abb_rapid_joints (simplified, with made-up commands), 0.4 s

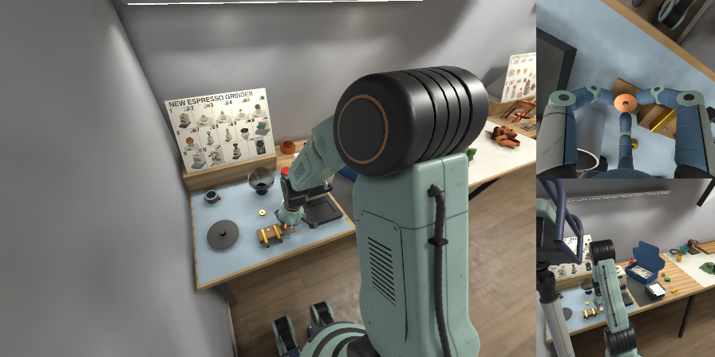R joints -1 19 125 0 25 -91, 366 7 818, 0 0 -100, -4 100 0, 33, tips 0 -25 132, 21 12 133, -21 12 133. Torso joints 214. Base. Camera 52 187 1463, 66 -20 -72, -29 -96 0
MoveAbsJ [-0.9,19.4,124.8,-0.1,25.5,-91.3], v10, fine, tool0;
g_MoveTo 32.9;
Set_thumb [0.0,-24.7,132.4];
Set_index [21.0,12.2,132.9];
Set_middle [-21.0,12.2,132.9];
Set_torso [213.7];
Set_base [0.0,0.0,0.0];

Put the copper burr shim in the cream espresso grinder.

g_MoveTo 23.5;
Set_thumb [0.0,-22.8,132.2];
Set_index [16.7,9.6,132.9];
Set_middle [-16.7,9.6,132.9];
